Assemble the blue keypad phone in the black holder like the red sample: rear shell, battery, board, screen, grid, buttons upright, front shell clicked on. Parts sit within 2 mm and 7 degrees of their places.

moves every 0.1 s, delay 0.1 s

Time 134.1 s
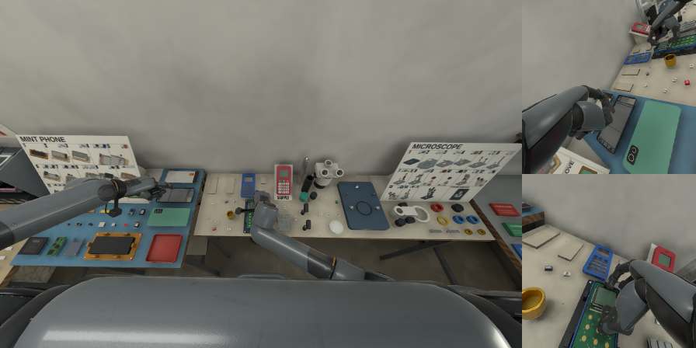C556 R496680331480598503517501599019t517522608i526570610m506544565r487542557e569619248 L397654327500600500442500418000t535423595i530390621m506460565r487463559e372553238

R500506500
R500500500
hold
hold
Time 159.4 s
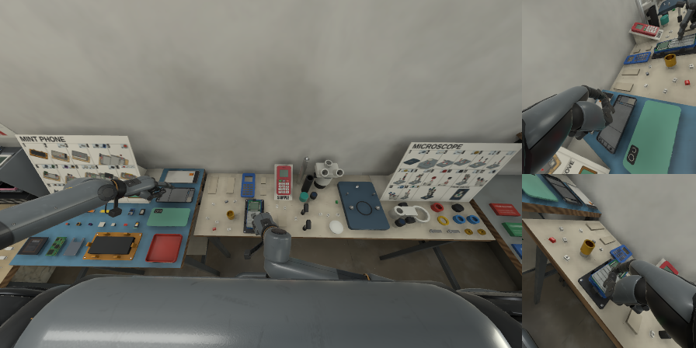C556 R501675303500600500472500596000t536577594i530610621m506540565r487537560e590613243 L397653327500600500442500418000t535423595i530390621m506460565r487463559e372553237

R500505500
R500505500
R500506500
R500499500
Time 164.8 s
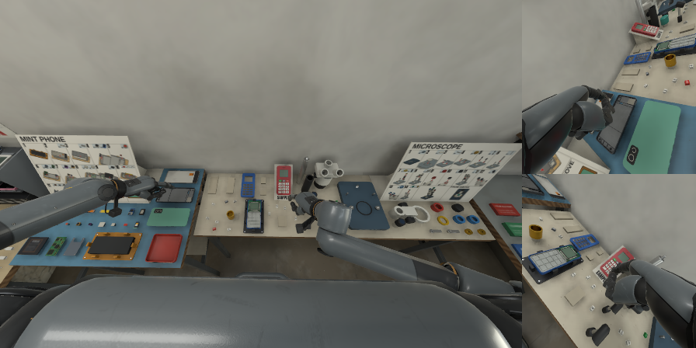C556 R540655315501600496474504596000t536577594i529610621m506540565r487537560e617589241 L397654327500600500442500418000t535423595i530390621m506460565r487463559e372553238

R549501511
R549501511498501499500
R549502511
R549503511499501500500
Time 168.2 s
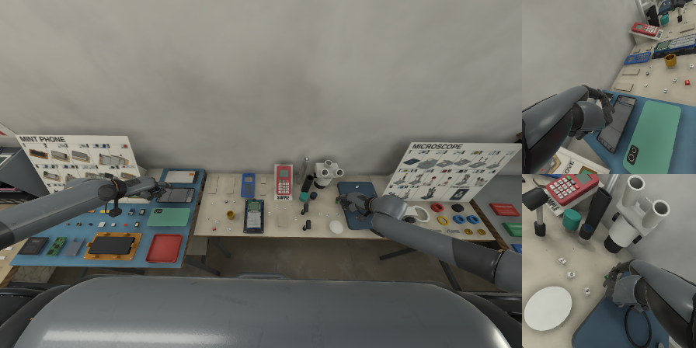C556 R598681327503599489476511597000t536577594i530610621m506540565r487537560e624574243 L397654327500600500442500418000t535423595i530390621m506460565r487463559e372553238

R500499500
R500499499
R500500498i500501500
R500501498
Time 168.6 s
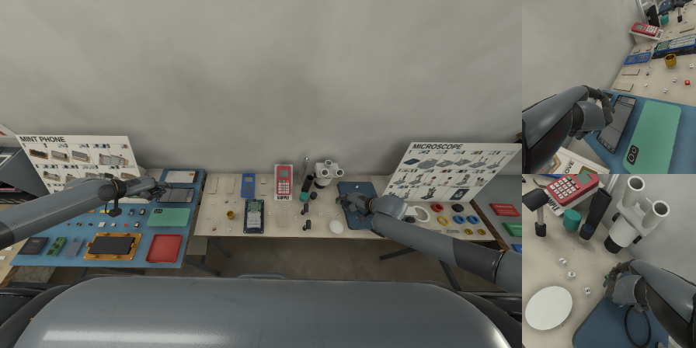C556 R598681327503599489476511597000t536577594i530610621m506540565r487537560e624574243 L397654327500600500442500418000t535423595i530390621m506460565r487463559e372553237

hold
Ri500499500
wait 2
R499500499
R495500496i500499501
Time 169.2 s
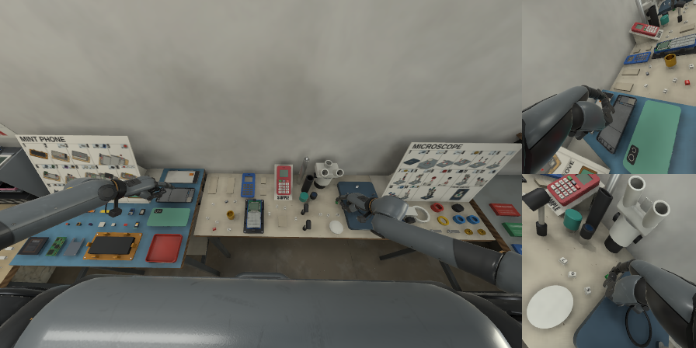C556 R598681326503599489476511597000t536577594i530611620m506540565r487537560e624574242 L397654327500600500442500418000t535423595i530390621m506460565r487463559e372553237

R489501492
R486501490
R485501490
R485501490i500499500
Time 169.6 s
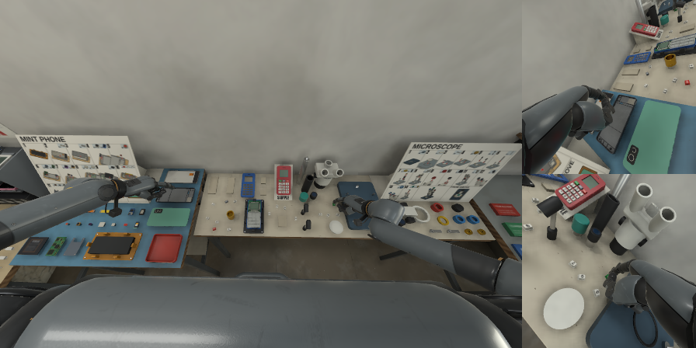C556 R593681323503599489477511597000t536577594i530611621m506540565r487537560e624575239 L397654327500600500442500418000t535423595i530390621m506460565r487463559e372553238

R486501490
R490501493
Ri500499500
hold
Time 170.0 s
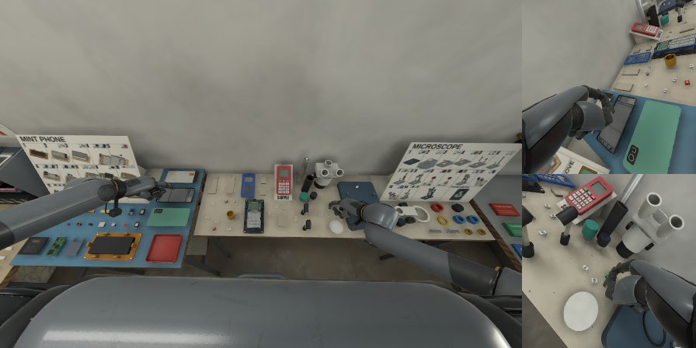C556 R588681320503599490477511597000t536577594i530610620m506540565r487537560e623578236 L398654327500600500442500418000t535423595i530390621m506460565r487463559e372553238

hold
Ri500499501
R500497500500500500500
R500490500
R500486500i500499500
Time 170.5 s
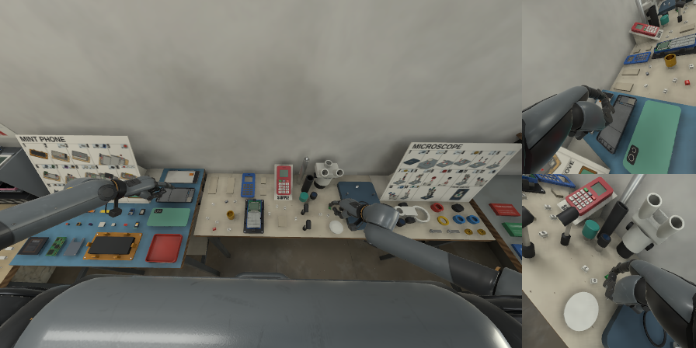C556 R588681320503599490477511597000t536577594i530610621m506540565r487537560e623577236 L397654327500600500442500418000t535423595i530390621m506460565r487463559e372553237

R500490500i500500499
hold
Ri500501500
R500500500i500501500
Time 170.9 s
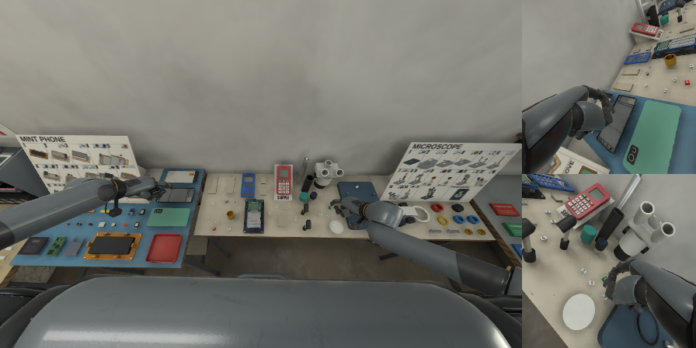C556 R588677320503599490477511597000t536577594i529609620m506540565r487537560e624574236 L398654327500600500442500418000t535423595i530390621m506460565r487463559e372553238

R500497500
R500489500
R499480501
R496469502500502500500
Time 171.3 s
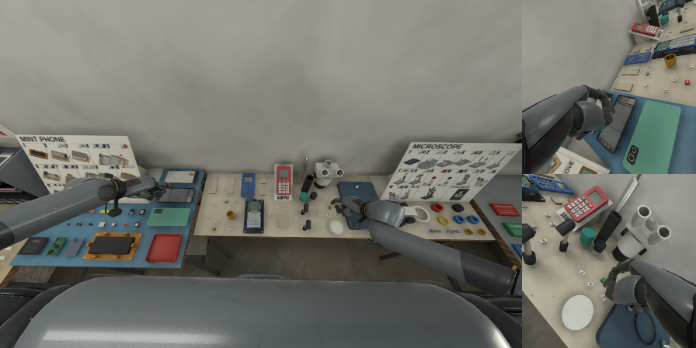C556 R588673320503599490477511597000t536577594i530610621m506540565r487537560e625572235 L397654327500600500442500418000t535423595i530390621m506460565r487463559e372553237

R491461505500505500500
R484459509499509500500
R475461513499514500500
R466467515500519500500
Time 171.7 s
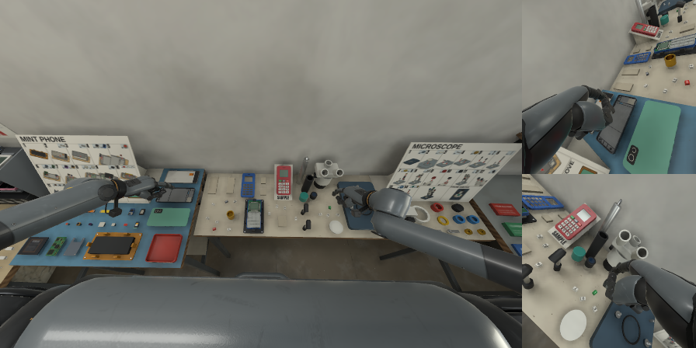C556 R583657323501599489487511599000t536577594i530610621m506540565r487537560e627564236 L397654327500600500442500418000t535423595i530390621m506460565r487463559e372553238

R459475514500524500500e489536514
R455484510500527499500
R452491505500529499500
R452496498500529500500
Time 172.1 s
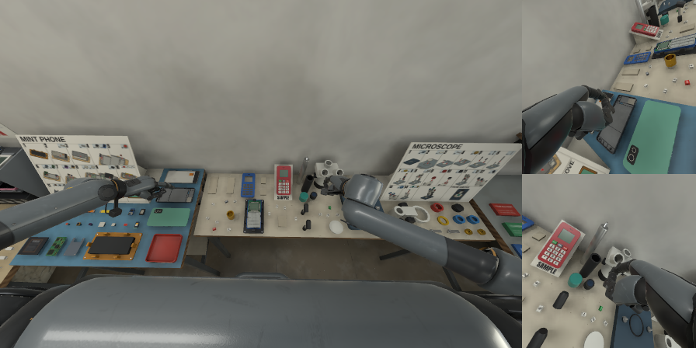C556 R565647328497599490524510596000t536577594i530610621m506540565r487537560e623578241 L397654327500600500442500418000t535423595i530390621m506460565r487463559e372553238

R453500490499529500500
R455505482499529499500e456546516
R458510476500528499500e455539510
R462519472500526499500e456534500
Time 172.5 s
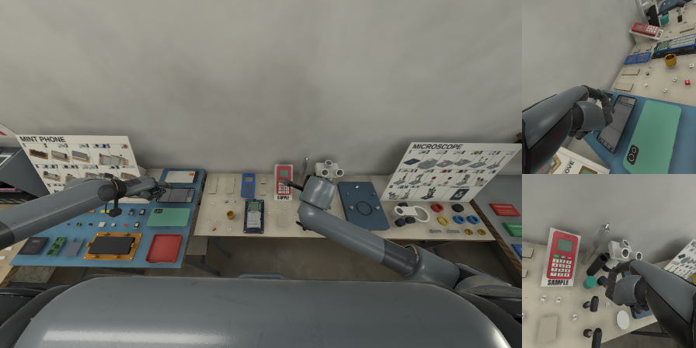C556 R545648322493599492564511576000t536577594i530610621m506540565r487537560e605601249 L398654327500600500442500418000t535423595i530390621m506460565r487463559e372553237

R468528471500523500500e460527493
R475537475500517500500
R483541480499512500500
R490540487499507500500
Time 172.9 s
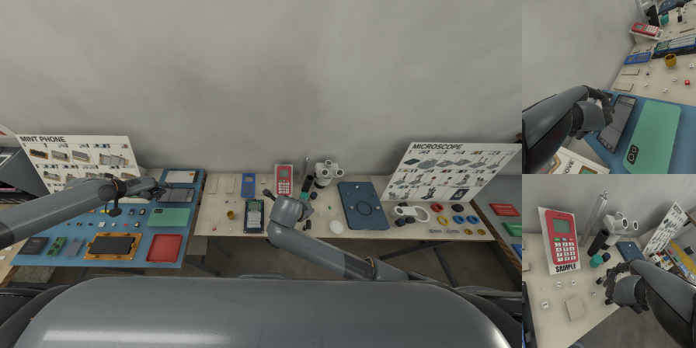C556 R532661311491599495584510553000t536577594i530610621m506540565r487537560e589613247 L398654327500600500442500418000t535423595i530390621m506460565r487463559e373553238

R495533494500503500500
R498523498e498501500
R500514499
R501506500
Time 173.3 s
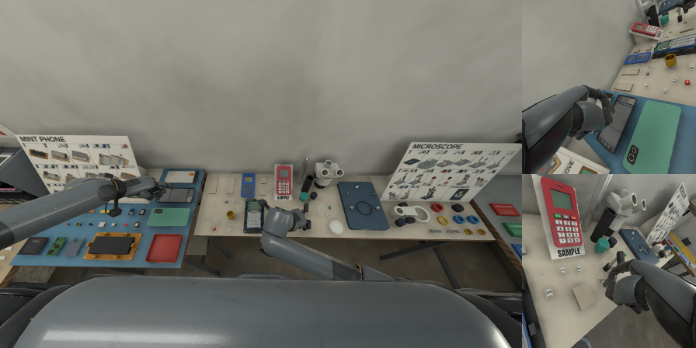C556 R530674309491599495587510549000t536577594i530610621m506540565r487537560e584615244 L397654327500600500442500418000t535423595i530390621m506460565r487463559e372553237

hold
R500500500500501500500
hold
hold
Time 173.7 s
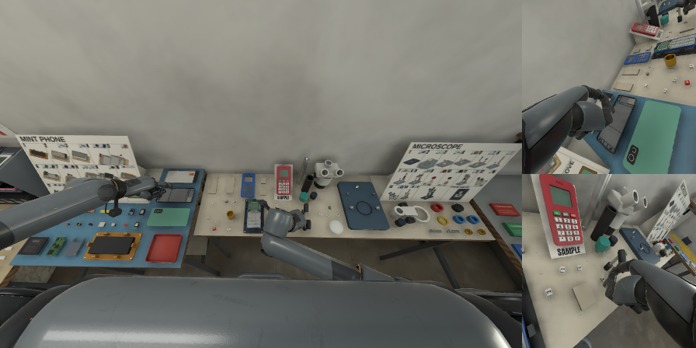C556 R530675309491599495587510548000t536577594i530610621m506540565r487537560e584615244 L397654327500600500442500418000t535423595i530390621m506460565r487463559e372553238

R500501500
R500503500
R500504500
R500505501
R500506501
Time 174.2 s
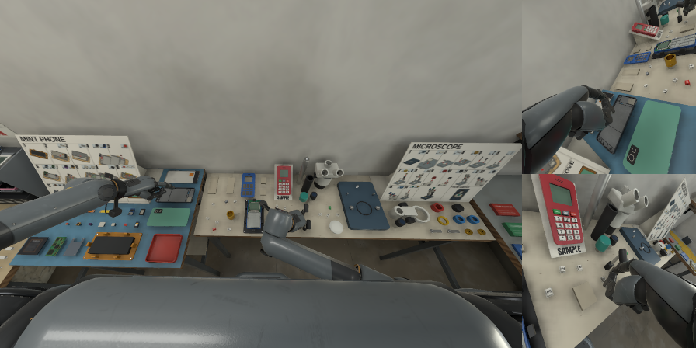C556 R530676309491599495587510548000t536577594i530610621m506540565r487537560e584615244 L397654327500600500442500418000t535423595i530390621m506460565r487463559e372553237

R499506501
R499505501
R500505501
R500505501
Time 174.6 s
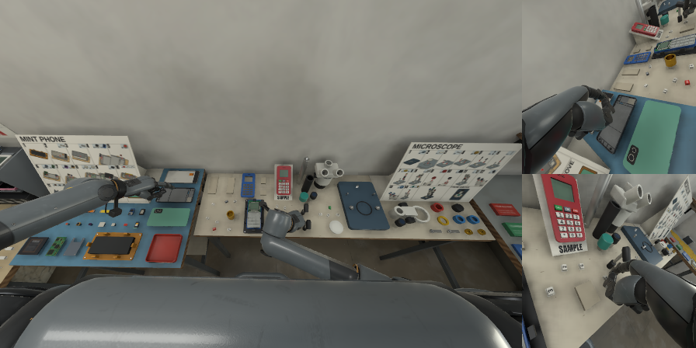C556 R530679309491599495587510548000t536577594i530610621m506540565r487537560e583616245 L397654327500600500442500418000t535423595i530390621m506460565r487463559e372553237

R500505500
R500506500
R501506500
R500505500
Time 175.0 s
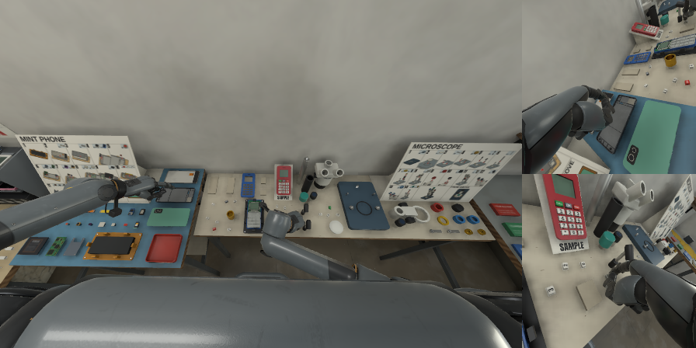C556 R530681309491599495587510548000t536577594i530610621m506540565r487537560e582616245 L397654327500600500442500418000t535423595i530390621m506460565r487463559e372553237

R500500500
hold
hold
hold
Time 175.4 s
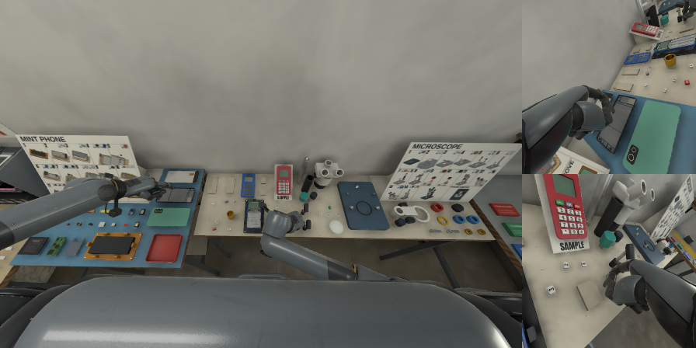C556 R530682310491600496587510548000t536577594i530610620m506540565r487537560e582616245 L398654327500600500442500418000t535423595i530390621m506460565r487463559e372553238

hold
hold
R500499499
hold
R499500500
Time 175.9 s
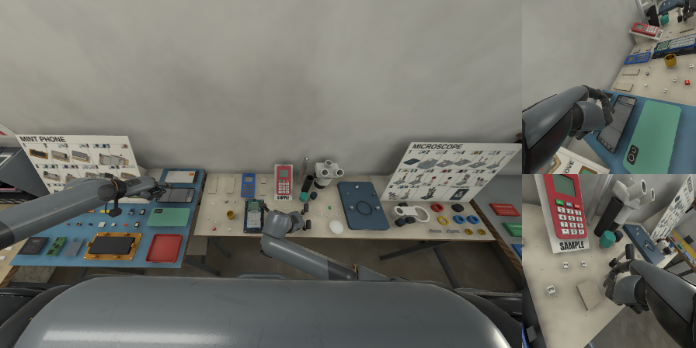C556 R530681309491599495587510548000t536577594i530610620m506540565r487537560e582616245 L398654327500600500442500418000t535423595i530390621m506460565r487463559e372553238

R498501500
hold
hold
hold
R496500502
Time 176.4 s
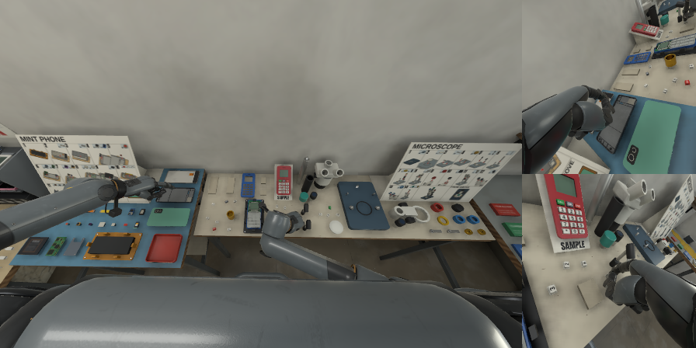C556 R529682309491599495587510548000t536577594i530610620m506540565r487537560e582616245 L398654327500600500442500418000t535423595i530390621m506460565r487463559e372553238

R490501506
R485501509
R483501510
R483501510i500499501
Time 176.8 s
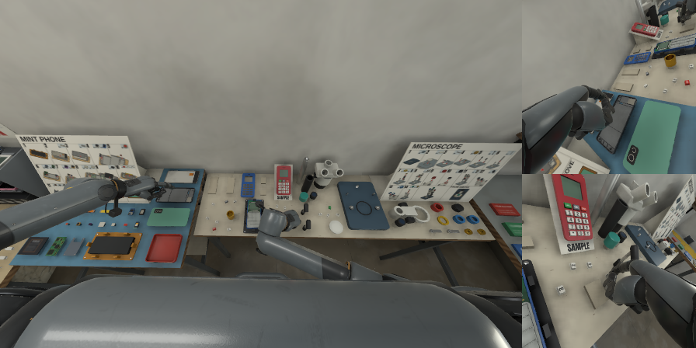C556 R526682312491599495587510548000t536577594i530611620m506540565r487537560e578617247 L397653327500600500442500418000t535423595i530390621m506460565r487463559e372553238

R484501509
R487501507i500498501
R490501504i500498501
R494501501
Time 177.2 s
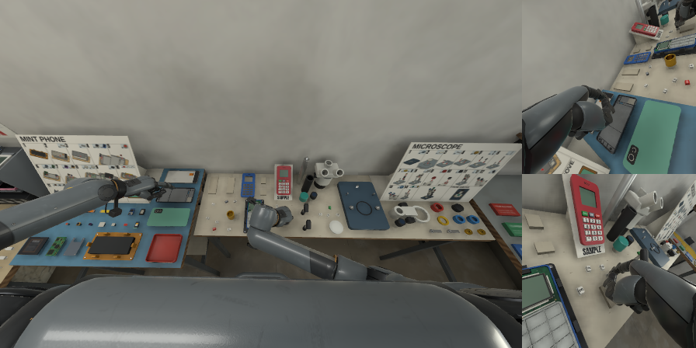C556 R519682315491600495587510548000t536577594i530612620m506540565r487537560e572618251 L397654327500600500442500418000t535423595i530390621m506460565r487463559e372553238

R498501500499499501500i500498501
hold
hold
R500492500
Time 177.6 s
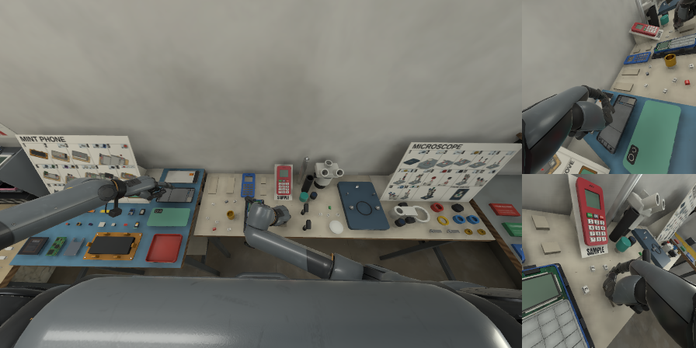C556 R517682316491599495587510549000t536577594i530612620m506540565r487537560e570618252 L398654327500600500442500418000t535423595i530390621m506460565r487463559e372553238

R500485500
R501489500i500498500
R501496499i500500499
hold
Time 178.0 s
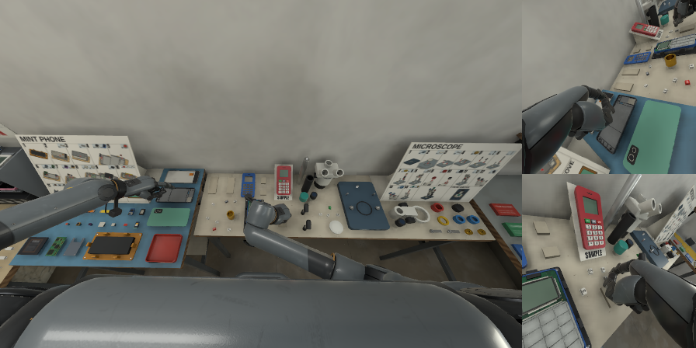C556 R517678316491599495587511549000t536577594i529609621m506540565r487537560e571618251 L398654327500600500442500418000t535423595i530390621m506460565r487463559e373553237

hold
Ri500501500
Lt500507508i500501501
Lt497528524i500502502m500499503r500499501
Lt491557531i500504503m500499505r500499504
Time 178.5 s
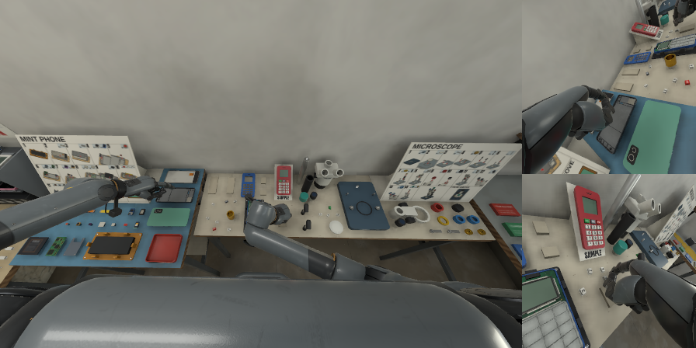C556 R517678315491599494587511549000t536577594i530610620m506540565r487537560e571618251 L398654327500600500442500418000t535424596i530390621m506460565r487463559e372553237

Lt486579521m500498508
Lt485560508i500504502r500499505
Lt489541497i500502501m500498505r500498504
Lt494518496m500498503
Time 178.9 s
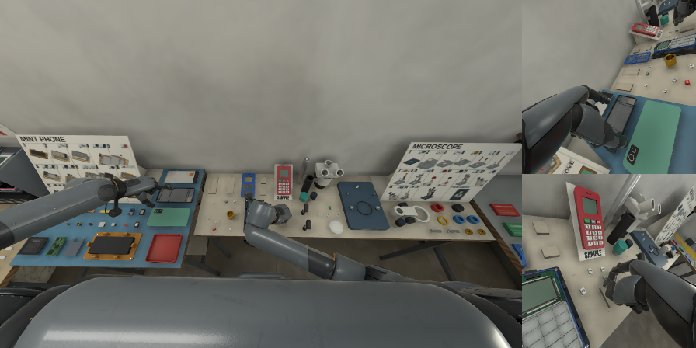C556 R517678316491599494587511549000t536577594i530610620m506540565r487537560e571618251 L397654327500600500442500418053t523495626i529394623m506458572r487462563e372553237

Lt497509497
R500498500 L501500500500501500500t499497501i500503501
R501491500 L507503501500505500500t499490501i499508501
R504483501501498500500 L514506503500509500500t500485500i499512501
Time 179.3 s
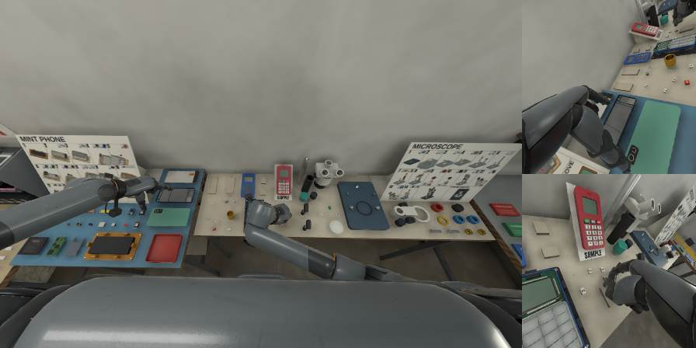C556 R517677316491599494587511549000t536577594i530610620m506540565r487537560e571618251 L398654327500600500442500418070t517512622i529395624m506456575r487460566e372554238

R513475502501491500500 L521509504500515500500t500487496i499512499
R523471503500484499500e535489501 L528511506500521500500t500489492i499510495
R532475504500478499500e547482501 L535513506500525500500t500488485i499512488
R537480505501474499500e554475497 L538514507500527500500t500488487i499512485
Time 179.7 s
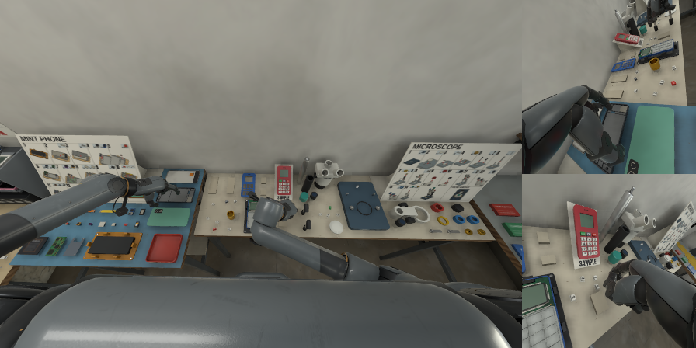C556 R521669316491599495582510557000t536577594i530610621m506540565r487537560e580616251 L405657329500600500428500430047t517496622i528409625m506456575r487460566e374564240

R540486504502472499500e557469492 L539515508500527500500t500489492i499510489
R540490504502472499500e555462490 L538515507501527500500t500490497i499510494
R540492504501473500500e551456489 L538517507501527500500t500488500i499510499
R540493504502473500500e547449488 L537519507500527500500t500492500i499508500
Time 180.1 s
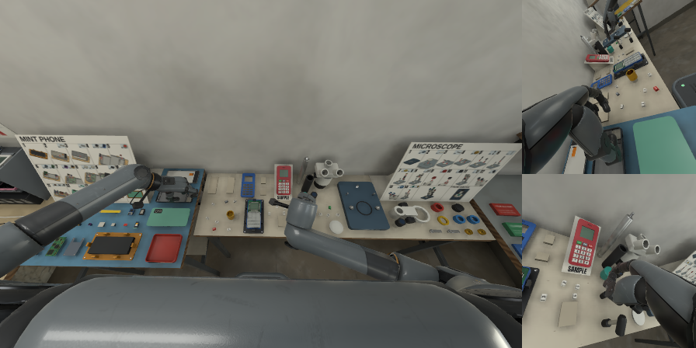C556 R537660318496600494554507584000t536577594i530610621m506540565r487537560e604602248 L421664332500600500407500464026t517482608i527424610m506456575r487460566e379578251

R540494505502472500500 L537522507500527501500t501497499i500504499m500500499r500500499
R540495505502472500500 L536525507500525501500t500506500i500502500m500501500r500500501
R541495505502472501500 L529527506500520500500t500502500i500503500m500500501
R541495505502473501500 L519526504500514500500t500499500m500500501r500500501
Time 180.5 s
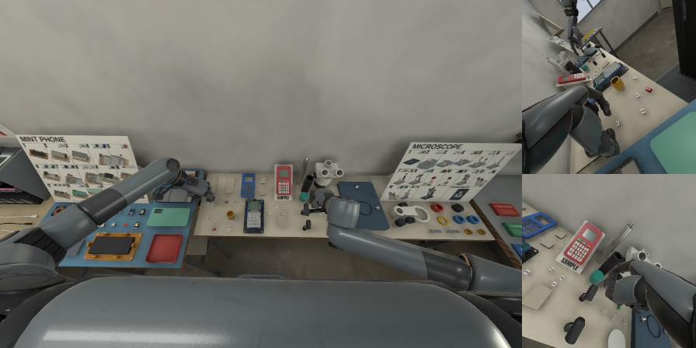C556 R557657320500600496508504600000t536577594i530610621m506540565r487537560e622579243 L439675335500600500401500510013t518474607i526433608m506456574r487460566e390589266

R541496504502473501500 L509520501500507500500t500496500
R540496504502473501500 L503513500t500497499i500502499
R536496504501476501500 L500507500t500491497i499509496m500500497r500500498
R530496504501481501500 Lt500499500i500501500m500500499r500500499
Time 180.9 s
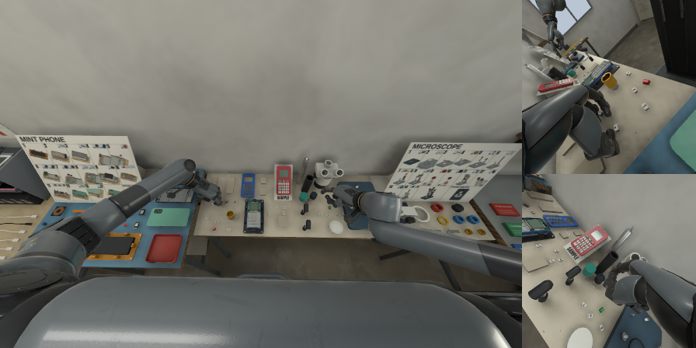C556 R575655322501600499466502594000t536577594i530610621m506540565r487537560e628556242 L445684336500600499403500523011t518473608i526436609m506456575r487460567e398594272

R521497504501486501500 Lt500498499i500502499
R514499502501491501500 Lt500503501i501495502m500500501r500500501
R507500501 Lm500500501
hold
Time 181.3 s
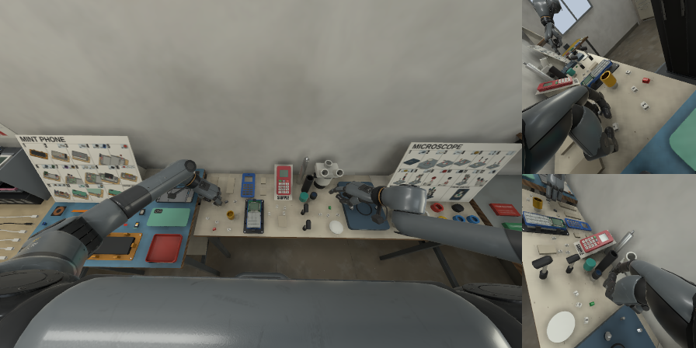C556 R584654324500600500446500584000t536577594i530610621m506540565r487537560e629547245 L445684336500600500403500523006t518470606i525439608m506456574r487460566e398594272

hold
hold
L500502500500501500500
L501505500500502500500
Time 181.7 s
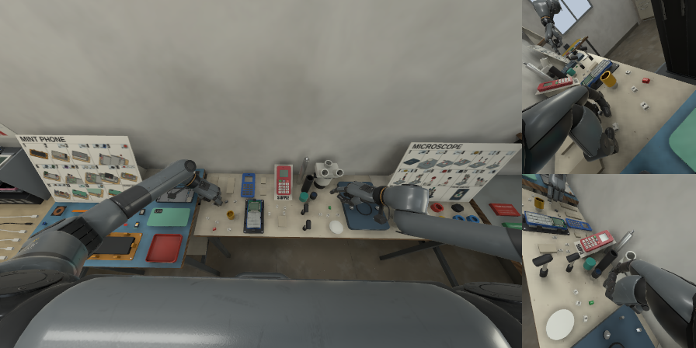C556 R585654324500600500445499584000t536577594i530610621m506540565r487537560e629547245 L445684336500600500403500523009t518472607i526436609m506456575r487460567e398594272

L501506500
L500505500
L500505500
L500506500
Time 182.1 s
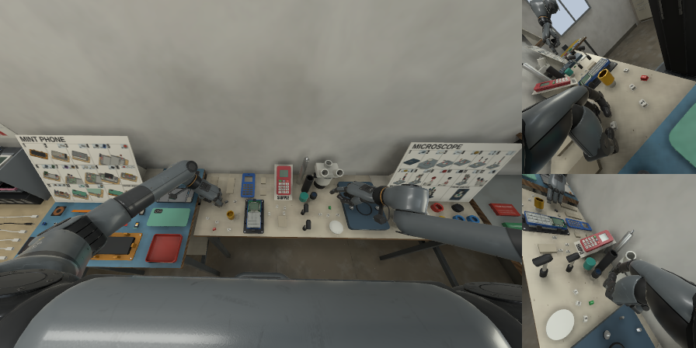C556 R585654324500600500445500584000t536577594i530610621m506540565r487537560e629547245 L445687336500600500403500525009t518472607i526436609m506456575r487460567e400595273

L500506499
L500505499
L500506500
L500506500
